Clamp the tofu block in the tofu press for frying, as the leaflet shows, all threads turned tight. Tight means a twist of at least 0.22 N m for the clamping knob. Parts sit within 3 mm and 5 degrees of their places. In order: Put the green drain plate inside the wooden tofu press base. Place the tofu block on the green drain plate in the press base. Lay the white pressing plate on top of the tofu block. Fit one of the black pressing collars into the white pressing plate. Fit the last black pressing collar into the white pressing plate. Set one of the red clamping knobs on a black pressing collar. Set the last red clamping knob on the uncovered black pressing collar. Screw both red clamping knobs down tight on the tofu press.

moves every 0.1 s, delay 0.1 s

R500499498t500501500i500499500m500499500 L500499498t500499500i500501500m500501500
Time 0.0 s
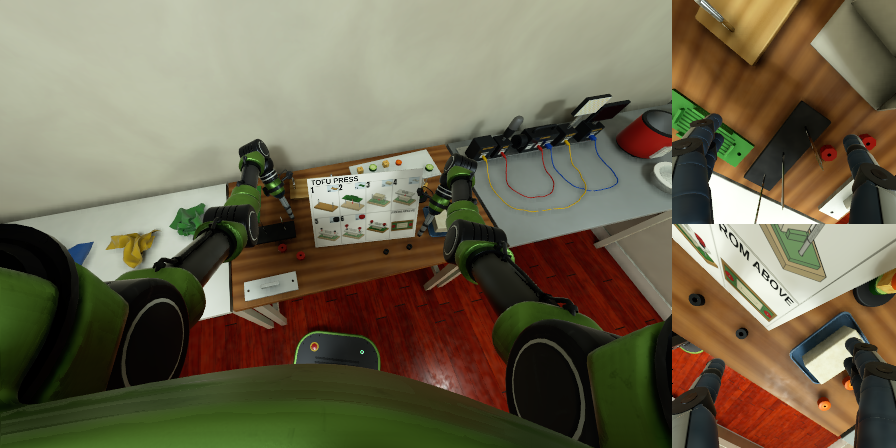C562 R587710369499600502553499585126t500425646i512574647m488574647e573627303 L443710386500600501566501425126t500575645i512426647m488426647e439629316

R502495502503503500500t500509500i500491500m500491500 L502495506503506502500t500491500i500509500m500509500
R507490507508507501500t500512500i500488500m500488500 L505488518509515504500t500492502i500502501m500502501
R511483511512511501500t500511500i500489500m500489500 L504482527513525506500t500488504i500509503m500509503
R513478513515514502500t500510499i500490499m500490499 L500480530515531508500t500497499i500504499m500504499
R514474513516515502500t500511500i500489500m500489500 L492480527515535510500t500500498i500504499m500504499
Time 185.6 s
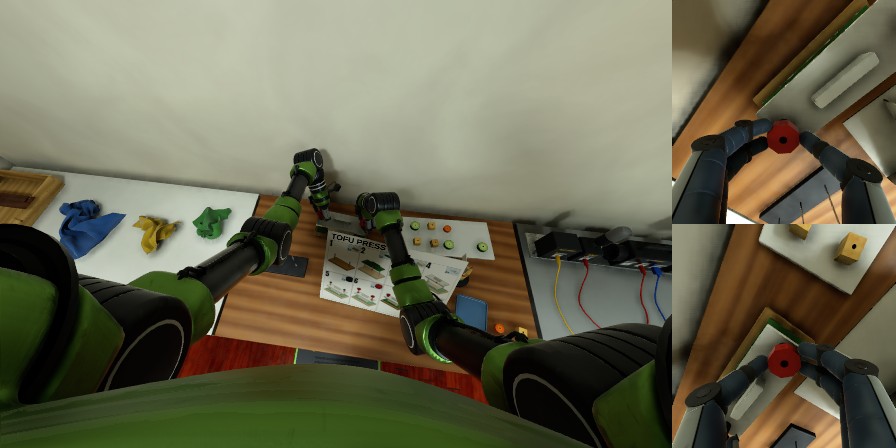C562 R526712366501600499556499417033t500474645i512525647m488524647e550651266 L484712376500600500557500418033t500526645i512477646m488476647e456636307

R500499499500444501500t500494500 L500499498500441500500i500495501
R500499500500442501500t500498500i500502500m500502500 L499499498500440500500
R500499500501442501500 L500499498500440499500i500498500
R500499500500442501500 L500499498501440499500
R500499500500443500500 L500499498501440500500
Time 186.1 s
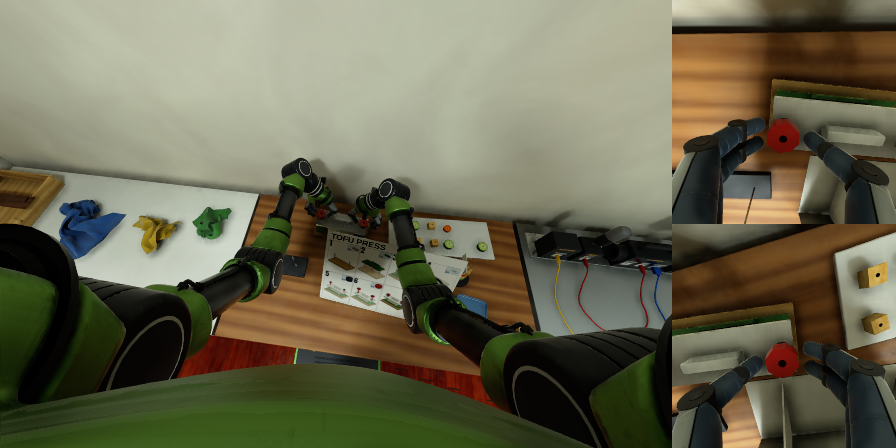C562 R526712366500600500599500489044t500469645i512529647m488529647e551647279 L484712376500600500600500495042t500530645i512471647m488471647e452646290

R500499500500443500500 L500499498500440500500
R499499499500443500500 L501499498500440500500
R500499499500443500500 L501500498501440500500
R500498499499446500500 L501499499502444500500
R499498499499462500500 L501499500502461499500
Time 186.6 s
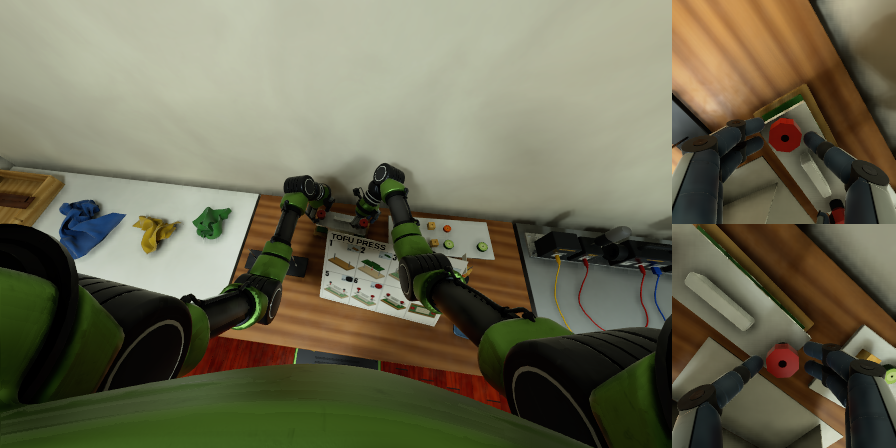C562 R526712366500600501571499570044t500469645i512529647m488529647e548637295 L484712376499600499564501577043t500530645i512471646m488471647e452651278

hold
hold
R500499498500499500500 L501499498
hold
hold
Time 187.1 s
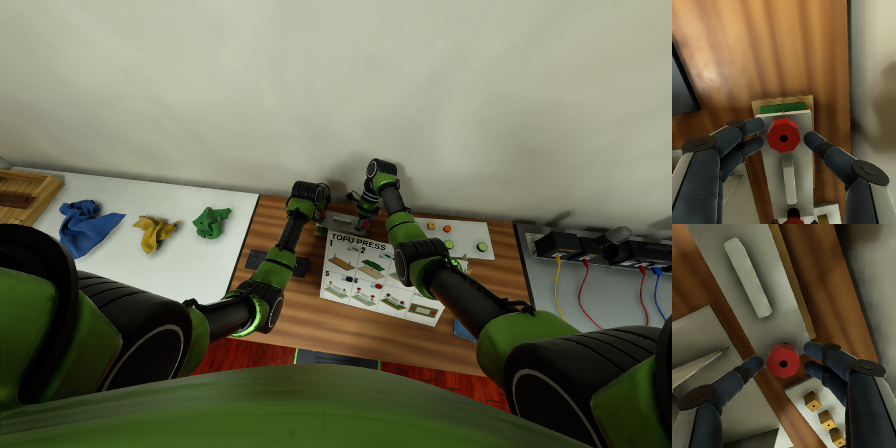C562 R525712366500600500552500586044t500469645i512529647m488529647e546635297 L485712376500600500542499591043t500530645i512471646m488471647e452652276

hold
hold
L500500499
L500501498
hold
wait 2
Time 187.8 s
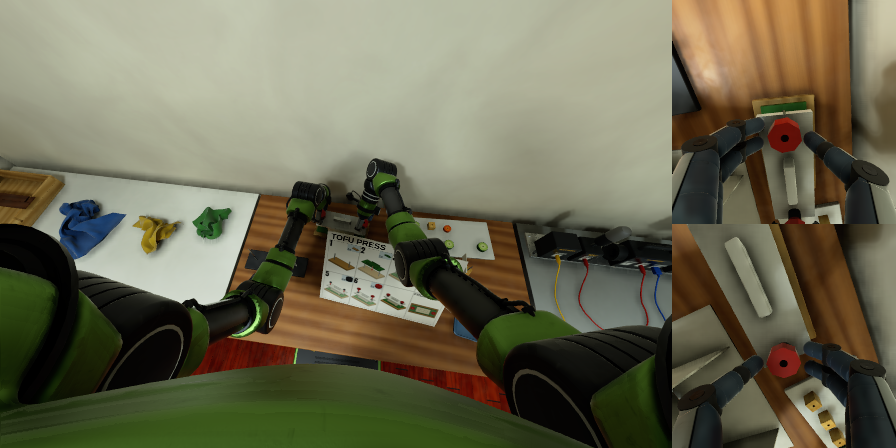C562 R525712366500600500552500586044t500469645i512529647m488529647e546635297 L485712376500600500542499591043t500530645i512471646m488471647e452652276

Rt500503501i500496500m500496500 L499500500t500497500i500504500m500505499
R499499498t500504501i500495500m500495500 L498500500t500496500
Rt500504500i500495500m500495500 Lt500496500i500505500m500505500
Rt500505500i500495500m500495500 Lt500496500i500504500m500504500
Rt500506500i500495500m500495500 Lt500496500i500504500m500504500
Ri500495500m500495500 Lt500501500i500504500m500505500
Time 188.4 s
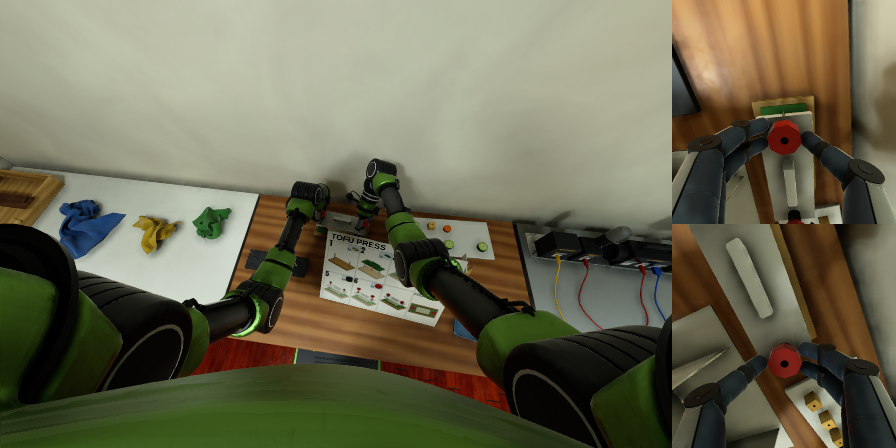C562 R525712366500600500552500586031t500475646i512523647m488523647e546635297 L484712376500600500542499591033t500526645i512476646m488477646e452652276

Rt500500499i500495500m500495500 Li500504500
Rt500502500i500499500m500499500 Li500504500m500504500
R500499499500502500500t500511496i500493497m500493497 L500499499500502500500i500504500m500505500
R500499499500507500500t500521493i500486495m500486495 L500499499500507500500i500504500m500499500
R501499499500521500500t500526489i500481493m500481493 L500499499500522500500t500496499i500502499m500503499
R501499499500536500500 L500500499500539500500t500486496i500509497m500510497
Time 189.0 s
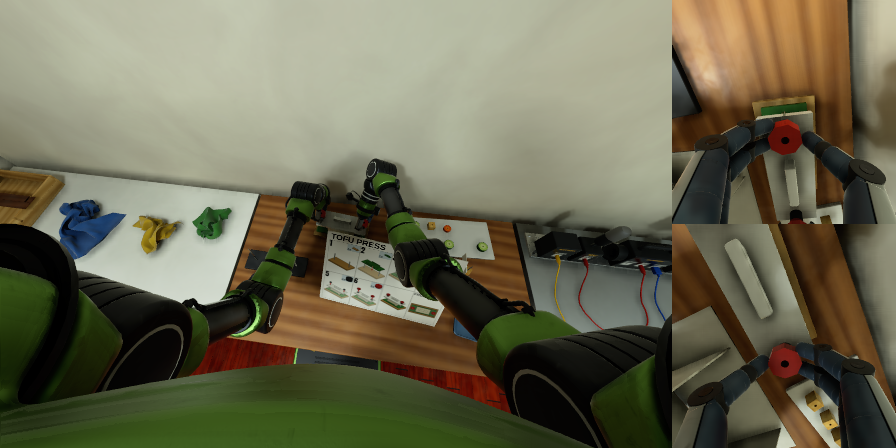C562 R525712366500600500556500583026t500477645i512521646m488521646e547636296 L484712376500600500547500588030t500528645i512481647m488480647e452651277

R501499500501546500500 L500500500500550500500t500478492i500515494m500516494
R501499500500550500500 L501499500500554500500t500478492i500516494
R501499500500551500500 L500499500500555500500t500478492i500518493m500516494
R501499500500551501500 L500498499500555499500
R501499500501551501500 L500498499500555499500t500484495i500514495m500511496
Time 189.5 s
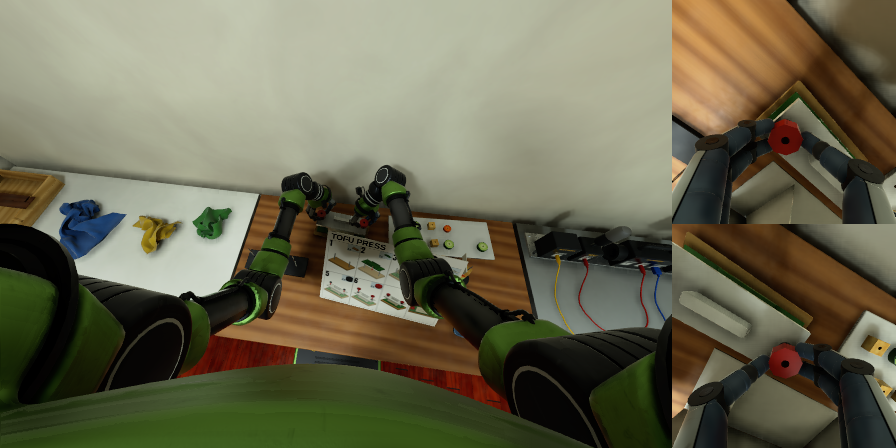C562 R525712366501600499596499527026t500478645i512520646m488520646e550644284 L484713376499600500595501531025t500524644i512481646m488483646e452648287

R502499500501551500500 L501498499500555499500m500512496
R502499500501551500500 L501498499500555500500t500486496i500513496m500510497
R501498500501548500500 L501498499500552499500t500483495i500515495m500512496
R501498500501534501500 L501498498500536499500t500481493i500517494m500514495
Lt500479492i500519493m500516494
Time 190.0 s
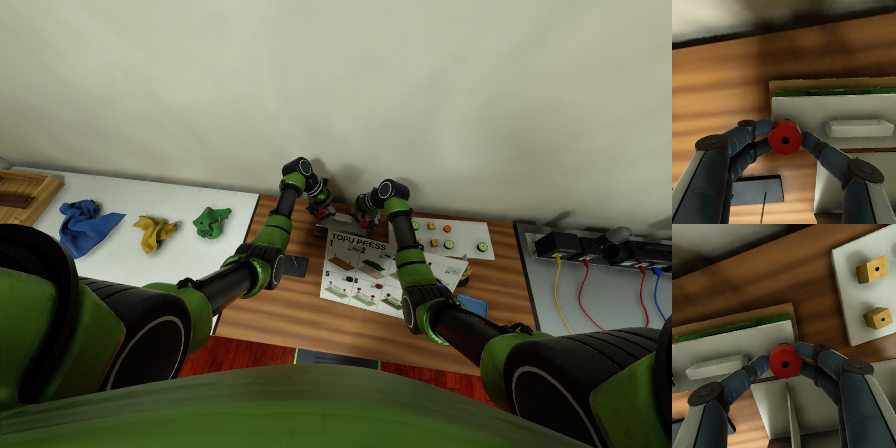C562 R525712366501600499588499453026t500478645i512520646m488521646e551650271 L484713376500600500587500451025t500524644i512481646m488483646e454640301

Li500519492
Rm500480492 Li500520492
hold
R500499499501502500500 L501499498500502500500
R500499499500510500500 L501499498500510500500
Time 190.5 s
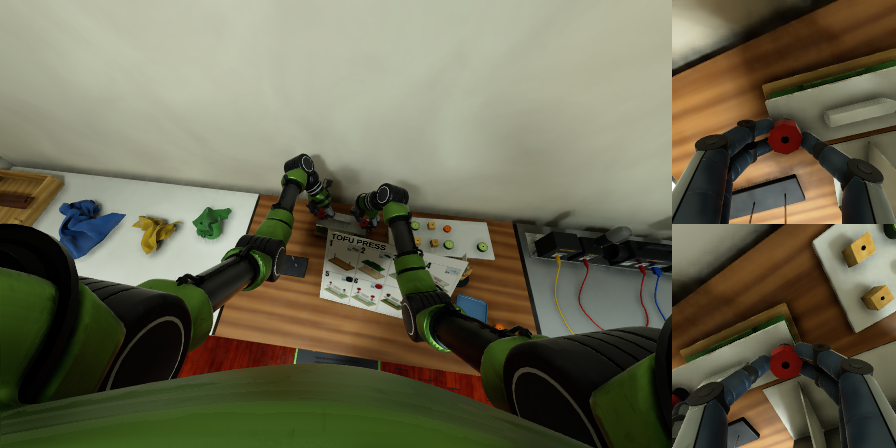C562 R525712366500600500584500446025t500478645i512519646m488521646e551650270 L484713376501600500582500443025t500524644i512481646m488483646e454640301

R500499499500518500500 L501499498500518500500
R500499499500525500500 L501499498500524500500
R500499499501525500500t500521492m500478492 L501499498500525500500
R500499499501518500500 L501499498500518500500
hold
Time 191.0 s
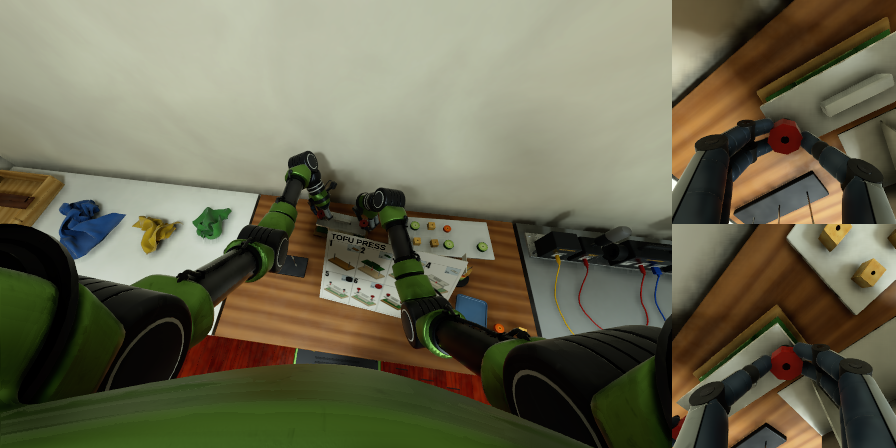C562 R526712366500600500564499423024t500480644i512518646m488523647e550651267 L484713376500600500562500421025t500523644i512480646m488483646e456636307

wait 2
Rt500515494i500488495m500482494 Lt500485495i500516494m500512495
R499499499t500505499i500496499m500494499 Lt500495499i500506499m500504499
R499499498500499500500t500499500i500501500m500501500 L502499498500499500500t500501500i500499500m500499500
R499499497500495500500t500498500i500502500m500502500 L502499498500494500500t500502500i500498500m500498500
R500499497500481500500t500497500i500503500m500503500 L502500498500478500500t500503500i500498500m500497500
R500500497500465500500t500496500i500504500m500503500 L501500499500462500500t500505500i500497500m500497500
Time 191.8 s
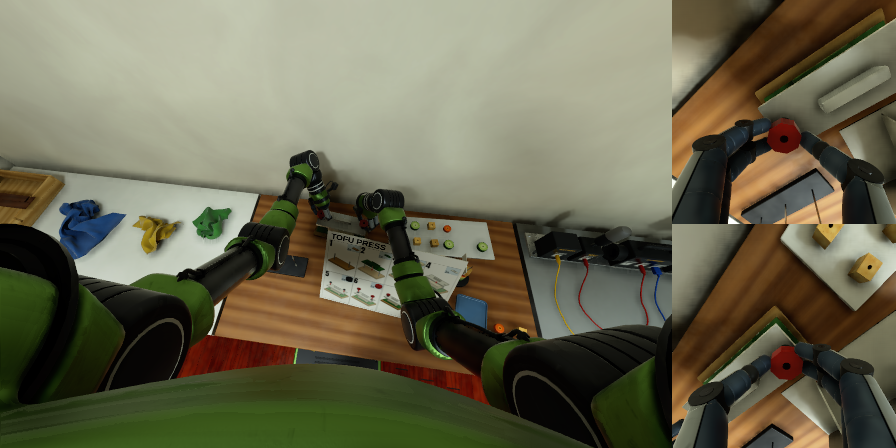C562 R526712366501600500566499425028t500477645i512521646m488525647e550651267 L484713376500600500563499423029t500525644i512477647m488480646e456636306

R500500498500454500500t500492500i500509500m500504500 L501499498500450500500t500505501i500493500m500490500
R500500498500450501500t500492501 L500499498500446500500t500503501m500489500
R500498499500449501500t500493501i500505500 L500499498500445500500m500492500
R500498500500449501500t500498501i500502500 L500499499501445500500i500498500m500497500
R500499500500449500500t500501500 L500499499501446500500t500501500
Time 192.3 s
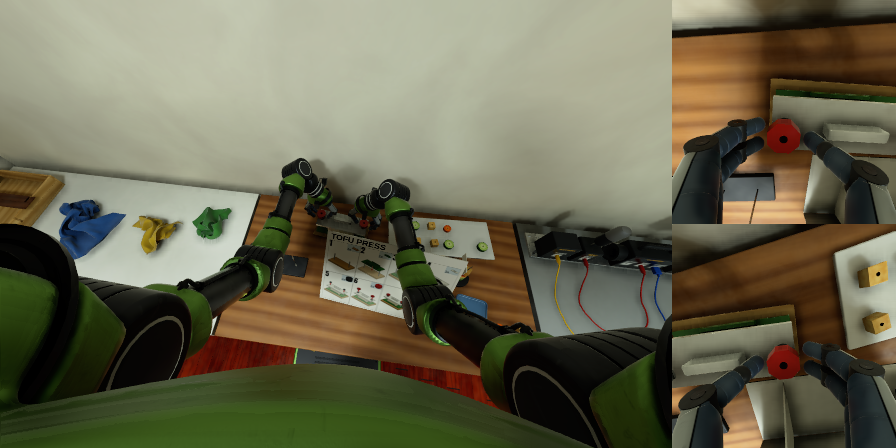C562 R525712366500600500599500486044t500468645i512529647m488529647e551647278 L484713376500600499599500489043t500530645i512470647m488470647e452646292

R500499500500450500500 L500499498501446500500m500501500
R500499499500450500500 L500499498501446500500
R500499499499450500500 L501499498501445500500
R500499499499449500500 L501499499501445500500
R500499499499452500500 L501499499501449499500
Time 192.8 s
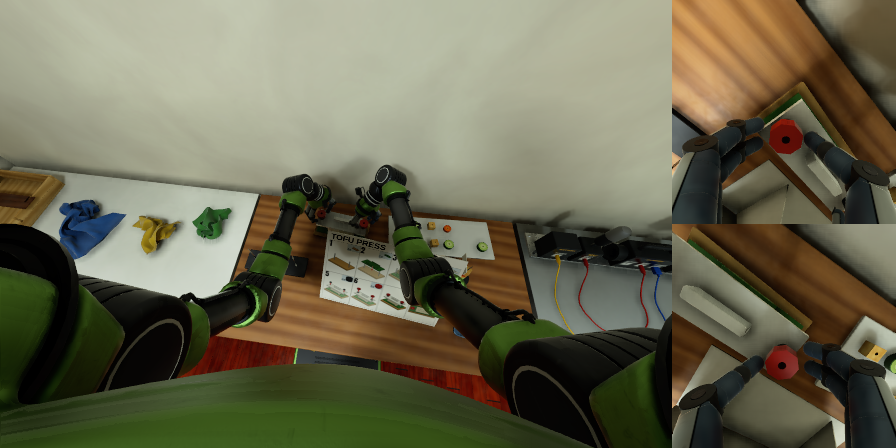C562 R526712366500600500580499560043t500469645i512529647m488529647e548639293 L484713375499600499574501567044t500531645i512470647m488470647e452651279

R499498499500467500500 L501499500501465499500
R499498499500484500500
R500499499 L501499499
L501500498500499500500
hold
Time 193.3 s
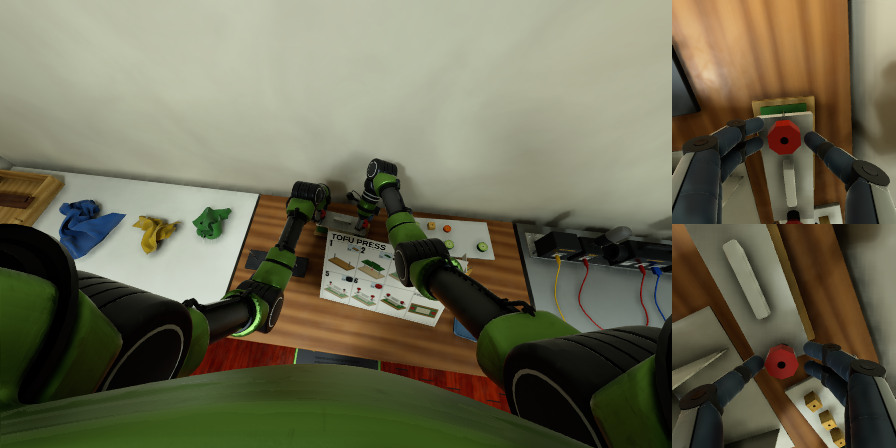C562 R525712366500600500552500585043t500469645i512529647m488529647e546635297 L484713376500600500543500590044t500531645i512470647m488470647e453652276

hold
R499499497t500504500i500496500m500495500 L500498499t500496500i500505499m500504500
R499499496t500505500i500495500m500494500 Lm500505500
R499499495t500505500 Lt500496500i500505500
Rt500505500i500495500m500494500 Lt500496500i500504500m500505500
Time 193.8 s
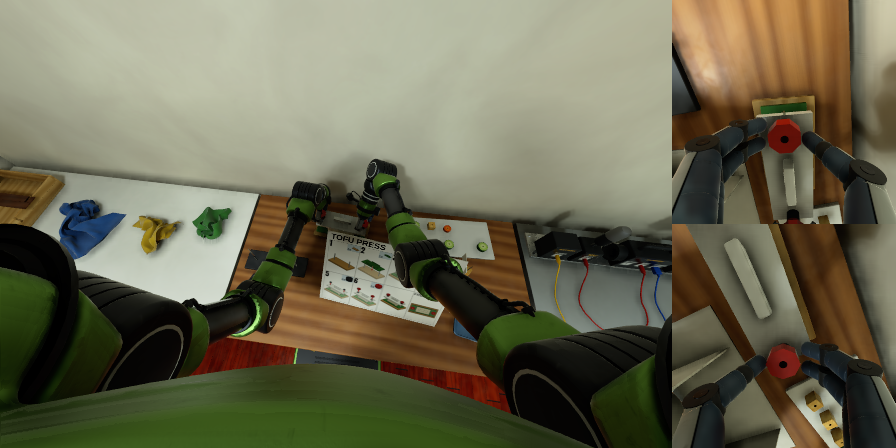C562 R525712365500600500553500585034t500474645i512525647m488524647e546636296 L485712376500600500542500591036t500527645i512474646m488474646e452652276

Rt500505500i500495500m500494500 Lt500496500i500504500m500505500
Rt500505500i500495500m500494500 Lt500496500i500505500m500505500
Rt500501500i500499500m500499500 Lt500501500i500505500m500505500
R500499499t500509497i500494498m500492497 Li500504500m500505500
R500499499500502500500t500518492i500487495m500486494 L500499498500502500500t500495499m500503499
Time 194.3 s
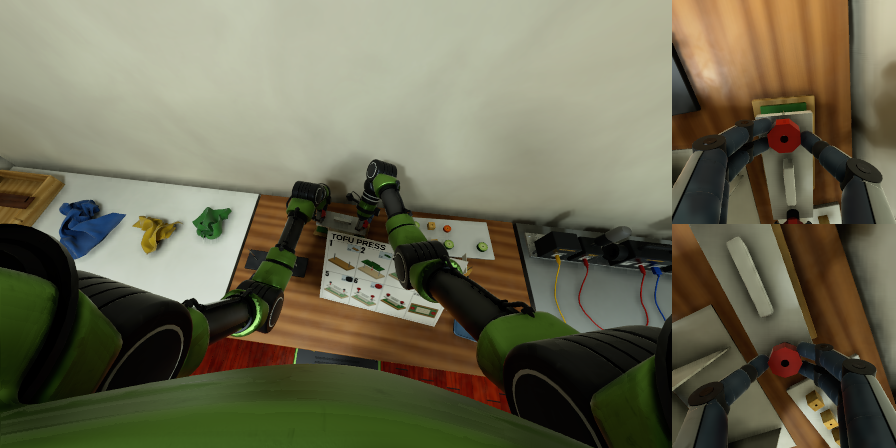C562 R525712365500600500553500585028t500476646i512522647m488521647e546636296 L484712376500600500542500591030t500526645i512479647m488479647e452652276

R500499499500505500500t500525489i500481493m500480492 L500499499500506500500t500484495i500508497m500509497
R500499499500512500500t500523490 L500499499500515500500t500475491i500515494m500515494
R500498499500518500500 L500499499500523500500t500474489i500517493m500517493
R500498499500522500500 L500499498500529500500t500475490i500517494
R500498499500524500500 L500499498500531500500m500517494
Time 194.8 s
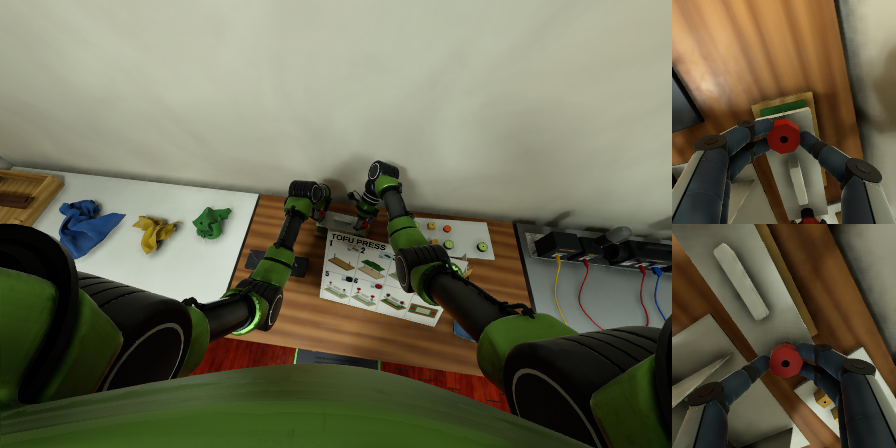C562 R525712365500600500567500574026t500478645i512521646m488520646e547638293 L484712376500600500562500578026t500523645i512480646m488481646e452651278

R500498499501524500500 L500499498500533500500
R500498499501523500500 L499499498500531500500
R501498500500516500500 L499499499501522500500
R501498500500509500500 Li500519493m500513495
Rt500524490i500486495
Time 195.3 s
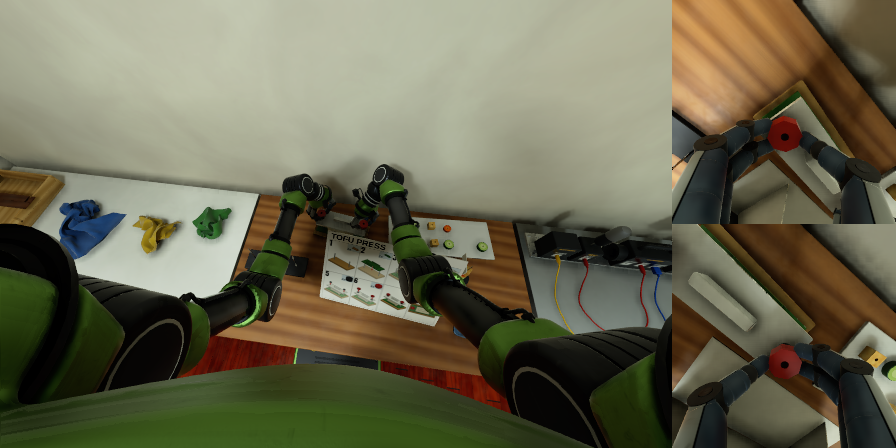C562 R525712365500600500585500553025t500477645i512519646m488520646e549641289 L485713376500600500587500550024t500523645i512480646m488485646e452650282

L499499499500502500500
R502498500
hold
R502498500500502500500 L499499499500503500500
R502498500500510500500 L498499499500514500500
R502499500500519500500 L498499499500527500500
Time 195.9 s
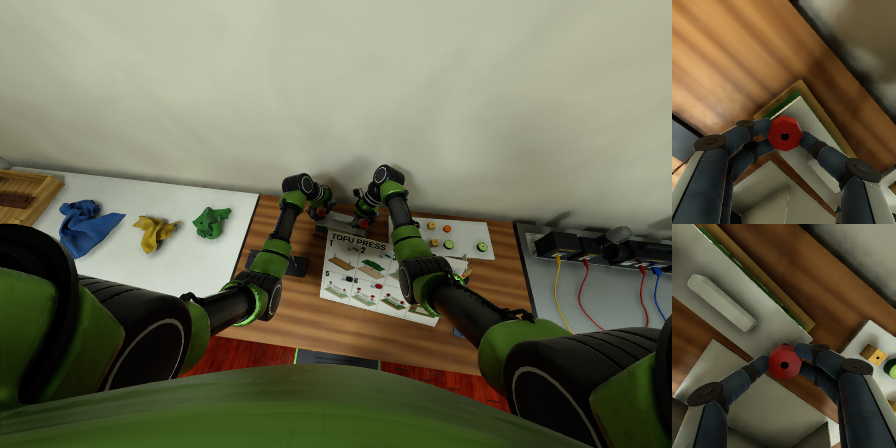C562 R525712365500600500586500552025t500478645i512518646m488520646e549641289 L485713376500600500588500548023t500523645i512480646m488485645e452649283

R502499499501525500500 L499499499500537500500
R502499499501526500500 L499499499500538500500i500520492m500509496
R502499499500519500500 L499499499500527500500
R502498499500510500500i500491496m500479492 L499499498500515500500
hold
